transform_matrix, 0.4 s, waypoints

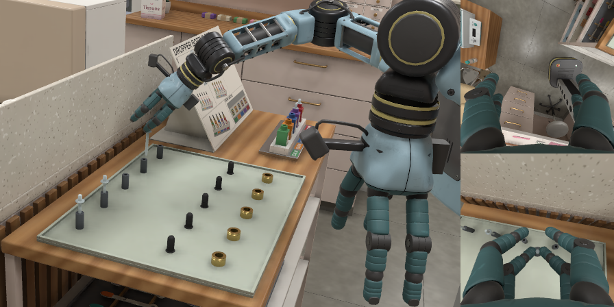R 635 -338 1020, 64 -9 -76, -14 -99 0, 23, tips 19 -20 131, 19 20 131, -19 10 132, -19 -9 132. L 357 404 1161, 0 0 -100, 0 -100 0, 112, tips 19 66 131, 19 -66 131, -19 -66 131, -19 66 131. Base. Camera 564 903 1459, -10 -92 -38, -99 6 10
right matrix: 0.754 -0.141 0.642 0.635 -0.107 -0.990 -0.092 -0.338 0.649 0.001 -0.761 1.020; gripper: 0.023; thumb: 0.019 -0.020 0.131; index: 0.019 0.020 0.131; middle: -0.019 0.010 0.132; ring: -0.019 -0.009 0.132
left matrix: 1.000 0.001 -0.003 0.357 0.001 -1.000 -0.001 0.404 -0.003 0.001 -1.000 1.161; gripper: 0.112; thumb: 0.019 0.066 0.131; index: 0.019 -0.066 0.131; middle: -0.019 -0.066 0.131; ring: -0.019 0.066 0.131
base: 0.000 0.000 0.000

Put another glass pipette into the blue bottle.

right matrix: 0.751 -0.210 0.626 0.550 -0.161 -0.978 -0.135 -0.413 0.641 0.001 -0.768 1.040; gripper: 0.024; index: 0.019 0.020 0.130; middle: -0.019 0.001 0.129; ring: -0.019 0.000 0.128
left matrix: 1.000 0.000 -0.001 0.358 0.000 -1.000 0.001 0.404 -0.001 -0.001 -1.000 1.162
